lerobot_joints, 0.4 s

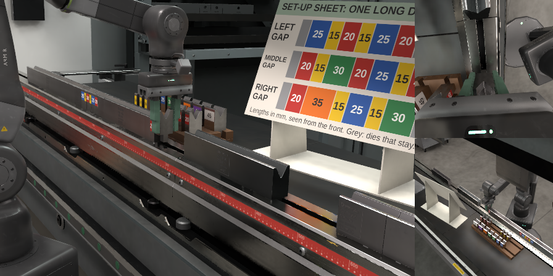R joints 28 10 96 0 74 88, 346 -224 65, 0 0 -100, -90 44 0, 36. Torso joints 349. Base. Camera -598 -863 339, 84 47 -25, 50 -87 3
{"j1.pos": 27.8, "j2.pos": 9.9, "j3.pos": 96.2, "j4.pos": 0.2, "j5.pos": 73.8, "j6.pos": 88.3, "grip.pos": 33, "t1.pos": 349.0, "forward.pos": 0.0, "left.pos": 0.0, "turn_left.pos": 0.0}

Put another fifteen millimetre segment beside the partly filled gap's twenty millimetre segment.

{"j1.pos": 27.2, "j2.pos": 10.3, "j3.pos": 97.2, "j4.pos": 0.2, "j5.pos": 72.4, "j6.pos": 88.8, "grip.pos": 0, "t1.pos": 349.1, "forward.pos": 0.0, "left.pos": 0.0, "turn_left.pos": 0.0}
